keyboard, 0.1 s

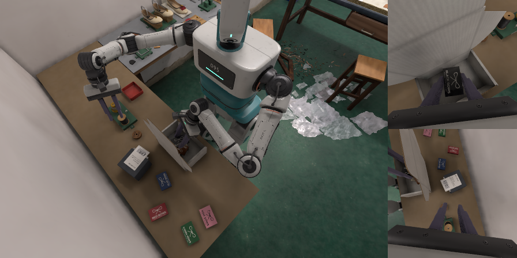R -389 717 456, 2 96 -29, -92 -9 -37, 34. L -122 882 404, -42 89 -17, -39 0 92, 54. Base. Camera 990, -5 88 47, 100 5 0

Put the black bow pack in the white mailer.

L> a3 f16 s2 x3
